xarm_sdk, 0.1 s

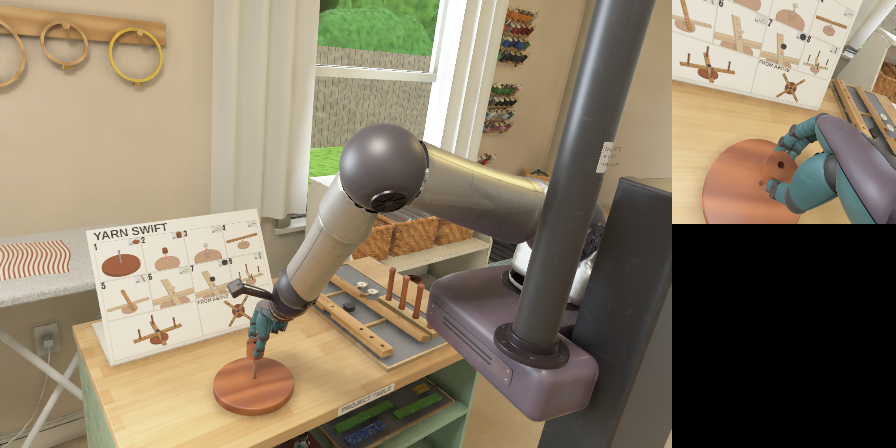R 396 374 888, 5 20 -98, 98 -19 1, 26, tips 16 26 124, 24 67 126, 6 66 125, -10 42 56, -22 41 51. Camera -418 611 1479, 85 -40 -35, -40 -91 9
arm.set_servo_cartesian([395.7, 374.4, 887.8, 179.2, -11.8, 79.3])
arm.set_gripper_position(228)
arm.move_thumb(16.1, 25.6, 124.1)
arm.move_index(24.3, 67.0, 125.9)
arm.move_middle(6.1, 65.7, 124.8)
arm.move_ring(-9.9, 42.4, 56.2)
arm.move_little(-21.6, 41.5, 50.9)

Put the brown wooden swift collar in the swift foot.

arm.set_servo_cartesian([395.0, 374.6, 859.7, 179.2, -11.8, 79.3])
arm.set_gripper_position(97)
arm.move_thumb(19.8, 52.6, 115.1)
arm.move_index(21.6, 50.7, 120.7)
arm.move_middle(6.1, 55.6, 119.9)
arm.move_ring(-10.0, 42.7, 56.1)
arm.move_little(-21.2, 41.5, 50.9)
